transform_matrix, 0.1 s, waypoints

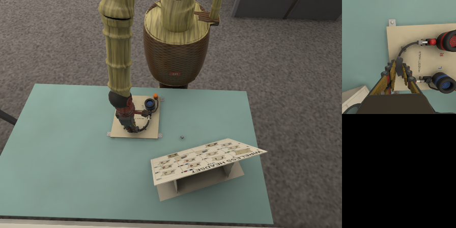R 509 -205 59, 0 0 -100, -100 0 0, 19. Base. Camera 859 -20 887, -47 1 -88, -3 100 2
matrix: -0.001 -1.000 0.003 0.509 -1.000 0.001 -0.001 -0.205 0.001 -0.003 -1.000 0.059; gripper: 0.019
base: 0.000 0.000 0.000

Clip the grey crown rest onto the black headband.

matrix: -0.008 -1.000 0.002 0.509 -1.000 0.008 0.000 -0.205 0.000 -0.002 -1.000 0.052; gripper: 0.000
base: 0.000 -0.001 0.000
